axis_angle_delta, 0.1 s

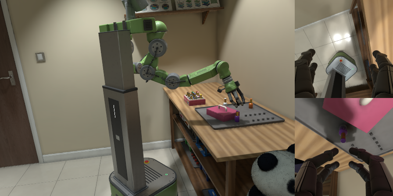R 371 -592 124, 13 -45 -88, 96 27 0, 23, tips 18 -19 146, 18 20 146, -18 19 147, -18 -19 146. L 474 342 147, 0 0 -100, 62 -79 0, 126, tips 18 74 147, 18 -74 147, -18 -74 147, -18 74 147. Base. Camera -867 -1296 581, 58 77 -27, 78 -62 -8

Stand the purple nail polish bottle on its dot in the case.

right position: 0.0 0.0 -2.0; rotation: 0.09 1.00 0.00 0.6; gripper: 2.3; index: 0.0 0.0 0.0; middle: 0.0 0.0 -0.1; ring: 0.0 0.1 0.0
left position: 0.0 0.0 0.0
base: 0.0 0.0 0.0
